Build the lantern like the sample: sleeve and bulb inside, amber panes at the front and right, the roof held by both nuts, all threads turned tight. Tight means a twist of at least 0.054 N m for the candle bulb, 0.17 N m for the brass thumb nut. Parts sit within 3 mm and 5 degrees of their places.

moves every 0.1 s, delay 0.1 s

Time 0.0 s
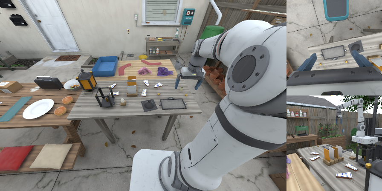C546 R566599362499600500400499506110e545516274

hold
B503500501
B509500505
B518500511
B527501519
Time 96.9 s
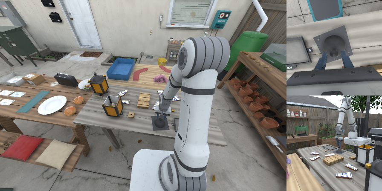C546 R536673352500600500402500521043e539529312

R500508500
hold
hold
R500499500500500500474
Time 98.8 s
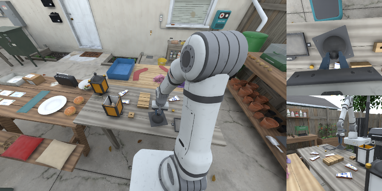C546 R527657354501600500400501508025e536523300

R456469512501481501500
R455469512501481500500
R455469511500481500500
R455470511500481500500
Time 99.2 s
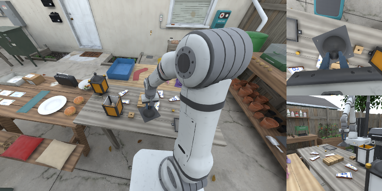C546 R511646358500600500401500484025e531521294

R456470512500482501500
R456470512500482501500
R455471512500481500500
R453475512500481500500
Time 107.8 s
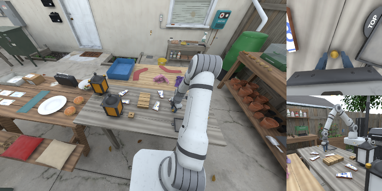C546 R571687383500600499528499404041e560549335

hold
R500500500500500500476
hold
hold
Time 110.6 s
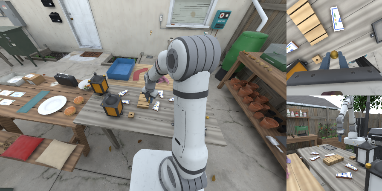C546 R509646375501600500586499449024e529527307

R447476494499482501500
R447476495499481500500
R448476495500481500500
R448476494500482501500
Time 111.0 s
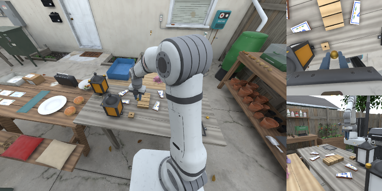C546 R490637372500600500596500471024e522526302

R447476494500482501500
R447476494500482501500
R447476494500482500500
R446479494500481500500
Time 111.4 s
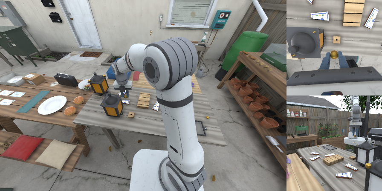C546 R468627369500600500600500498024e514527300

R445483494500481500500
R444490494499481501500
R443496494499482501500
R445505494500482501500
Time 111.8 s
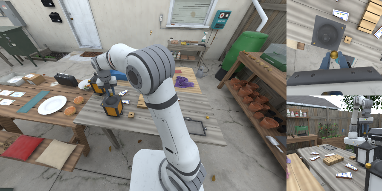C546 R442619366500600500596500529024e504532302

R450514494500483500500
R469529496500489500500
R489540499500496501500
R500535500
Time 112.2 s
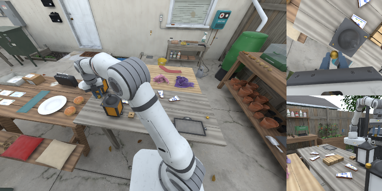C546 R423623363501600500587499549024e491541306

R502522500
R500509500
R500503500
hold
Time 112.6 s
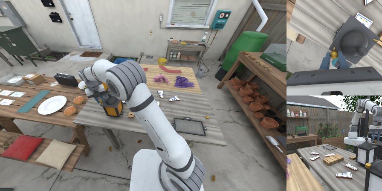C546 R422636363500600500587500550024e489543307

hold
hold
R500502501
R500504502
R500505502
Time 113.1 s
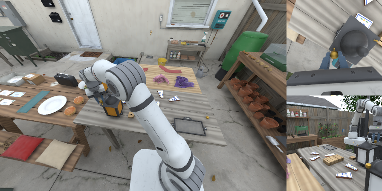C546 R422636363500600500587500550024e489544307

R499505502501500501500
R499505501
R500505501
R500505501
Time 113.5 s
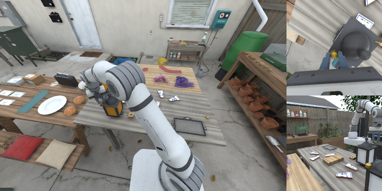C546 R421638364499600501587501550024e488544308

R500505500
R500505499
R500506499
R500506500
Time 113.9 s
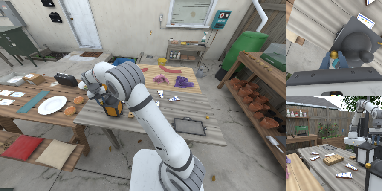C546 R421641364499600501587501550024e488545308

R500506500
R501505500
R501505499
R500500500500500500500
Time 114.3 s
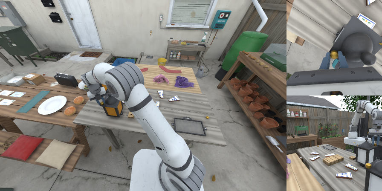C546 R421642364498600501587501550024e487546309

hold
hold
hold
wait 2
R501500499499522500504
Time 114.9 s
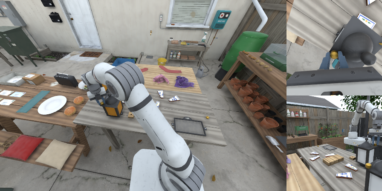C546 R421642364499600501587501549024e487546309

R500500499499545500500
R500500499499555500500
R500500499500556500500
R500500500500556500500
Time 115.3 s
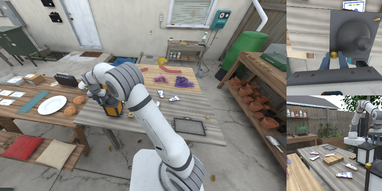C546 R421642364499600501600501501024e487546309

R500500500500556501500
R500500500500556501500
R500500500500556501500
R500500500500556501500
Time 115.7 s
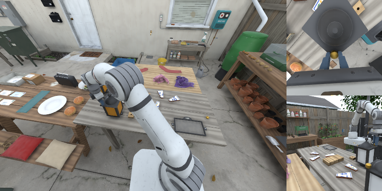C546 R421642364499600501562501421024e487546309

R500500500500556501500
R500500500500556501500
R500500500500556501500
R500500500500556501500
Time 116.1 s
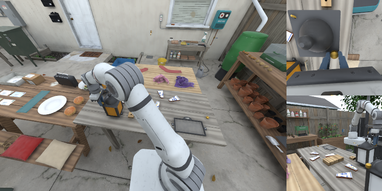C546 R421642364499600501485501401024e487546309

R500500500500556500500
R501500500500556500500
R501500500500556501500
R501500500500557501500
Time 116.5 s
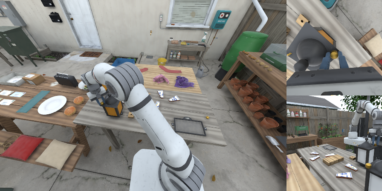C546 R421642364499600501424500435024e487546309

R501500500500557501500
R501500500499556501500
R501500500499556501500
R501500500500556501500
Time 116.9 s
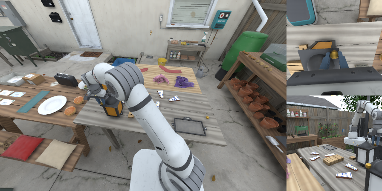C546 R421642364499600501402499520024e487546309

R501500500500556500500
R501500500500556501500
R501500500500556501500
R501500500500556500500
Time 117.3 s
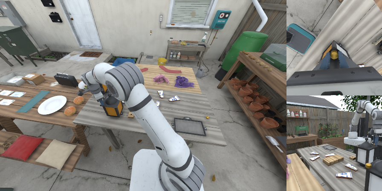C546 R421642364499600501448499585024e487546309

R501500500500556500500
R501500500500556500500
R501501499500553500510
R501501500500535500506
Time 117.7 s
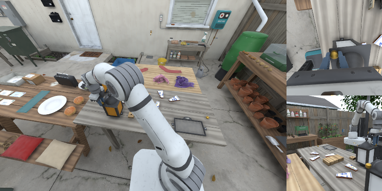C546 R421642364499600501516500599024e487546309

R500501500499512500500
R500500500499482500500
R500499500500457500500
R500499499500445500500
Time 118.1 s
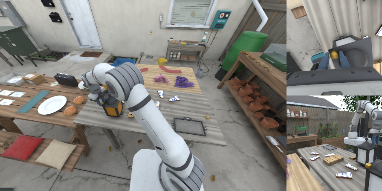C546 R421643364499600500527500596030e487546309

R500500499500443500500
R500500500500442500500
R500500500500442500500
R500499500500443500500
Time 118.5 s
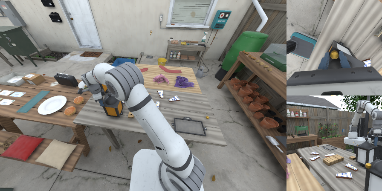C546 R421643364499600500447500585030e487546309

R500500500500443500500
R500500500500443500500
R500500500500443499500
R500500500500443499500
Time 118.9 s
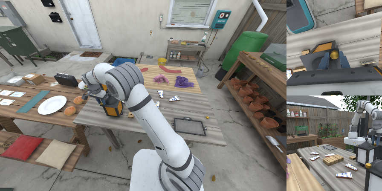C546 R421643364499600500402499519030e487546309

R500500500500442500500
R500499500500442500500
R500499500500443500500
R500500500500443500500
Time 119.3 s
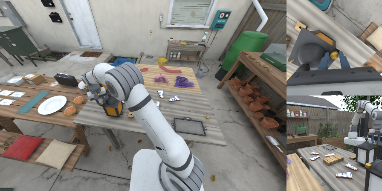C546 R421643364499600500420500439030e487546309

R500500500500443500500
R500500500500443500500
R500500499500443500500
R500500500500442500500
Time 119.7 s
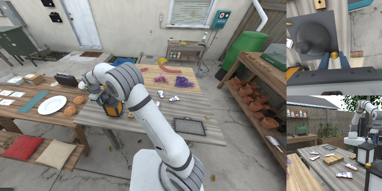C546 R421643364499600500480500402030e487546309

R500499500500442500500
R500500500500443500500
R500500500501443500500
R500500500501443500500
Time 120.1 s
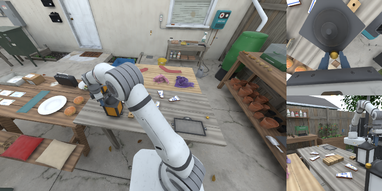C546 R421643364499600500559500420030e487546309

R500499500500443500500
R500500500500443499500
R500500500500443500500
R500500499500442500500
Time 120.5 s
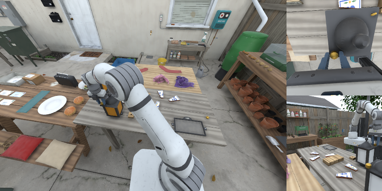C546 R421643364500600500600500500030e487546309

R501499500500446500489
R500500500500464500500
R500500500500484500500
hold
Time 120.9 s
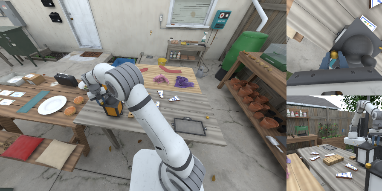C546 R421643364499600500581501559024e487546309

hold
R500500500500500500493
R500500500500500500504
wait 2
R500500500500523500500
R500500500500546500500
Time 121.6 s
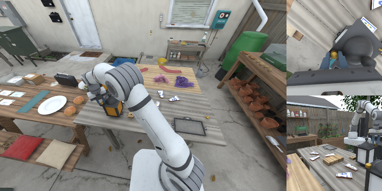C546 R421643364499600500581501558024e487546309

R500500500500557500500
R500500500500557500500
R501500500500557500500
R501500500500557500500
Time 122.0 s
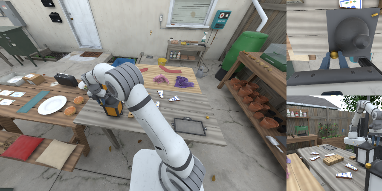C546 R421643364499600500600501491024e487546309

R501500500500558500500
R501500500500558500500
R501500500500557500500
R501500500500557500500
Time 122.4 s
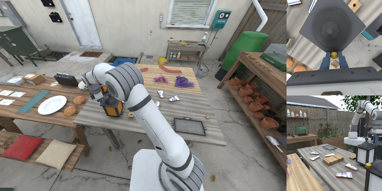C546 R421643364499600500552500415024e487546309

R501500500500557500500
R501500500500557500500
R501500500500558500500
R501500500500558500500
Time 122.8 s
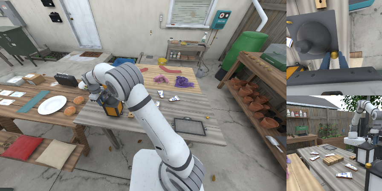C546 R421643364499600500473500404024e487546309

R501500500500557500500
R501500500500557500500
R501500499500557500500
R501500499500558500500
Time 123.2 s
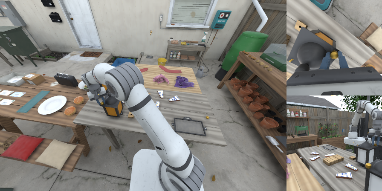C546 R421643364499600500410499456024e487546309

R501500499500558500500
R501500499500557500500
R501500499500557500500
R500500499500557500500
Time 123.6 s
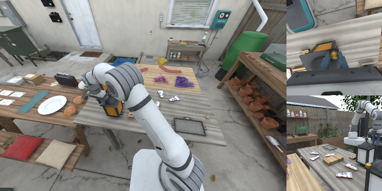C546 R421643364499600500407499536024e487546309

R500500499500557500500
R500500499500557500500
R500500500500558501500
R500500500500558501500
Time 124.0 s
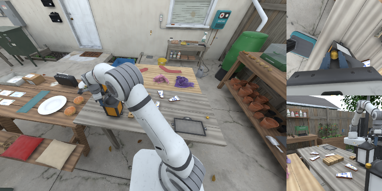C546 R421643364500600500464500593024e487546309

R500501500500557500500
R500501500500554500510
R500500500500536500507
R500500500500512500500
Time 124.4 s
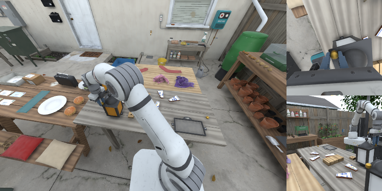C546 R421643364499600500534500594024e487546309

R500500500500481500500
R500500500500457500500
R500500500500445500500
R500500500500443500500
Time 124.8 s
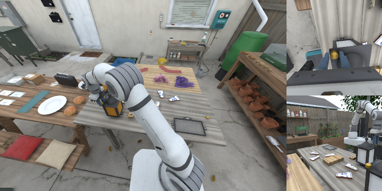C546 R421643364499600500507500600031e487546309

R500500500500443500500
R500500500500443500500
R500500500500443500500
R500499500500442500500
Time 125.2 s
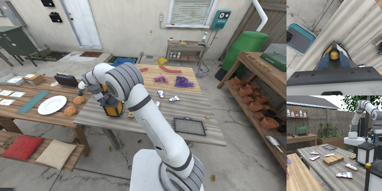C546 R421643364499600500431500572031e487546309

R501499499500442500500
R500500500500443500500
R500500500500443500500
R500500500500443500500
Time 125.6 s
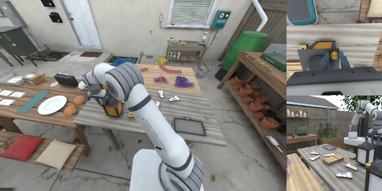C546 R421643364499600500400499498031e487546309

R500499500500443500500
R500500500500443500500
R500500500501443499500
R500500500501442500500
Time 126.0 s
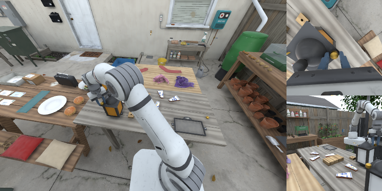C546 R421643364499600500427499432031e487546309

R500499499500442500500
R501500500500443500500
R500500500500443499500
R500500500500443499500
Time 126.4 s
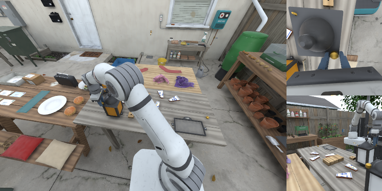C546 R421643364499600500501500400031e487546309

R500500499500443500500
R500500500500443500500
R500499500500443500500
R500500500500442500500
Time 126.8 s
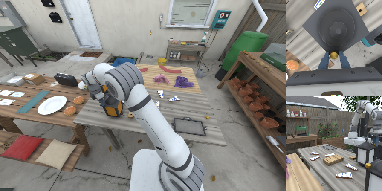C546 R421643364499600500581500441031e487546309

R500500500500442500500
R501500500500443500500
R500500500500443500500
R500499500500446500488
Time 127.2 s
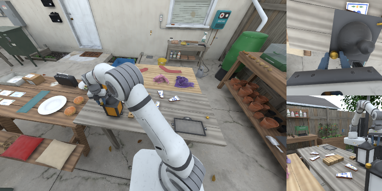C546 R421643364499600500599501511031e487546309

R500499500500464500500
R500500500500484500500
R500500500
hold
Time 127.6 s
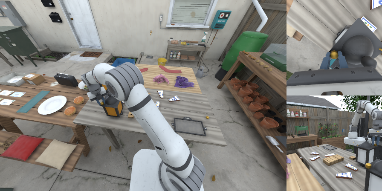C546 R421643364499600500580501560023e487546309

R500500500500500500500
R500500500500500500495
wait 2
R500500500500523500500
R500500500500546500500
R500500500500557500500
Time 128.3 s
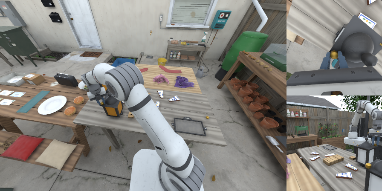C546 R421643364499600500586501551023e487546309

R500500500500557500500
R500500500500557500500
R501500500500557500500
R501500500500558500500
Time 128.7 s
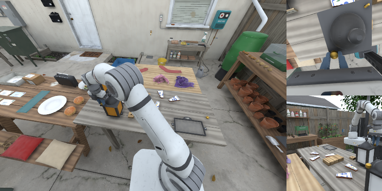C546 R421643364500600500596500471023e487547309

R501500500500558500500
R501500500500557500500
R501500500501557500500
R501500500501557500500
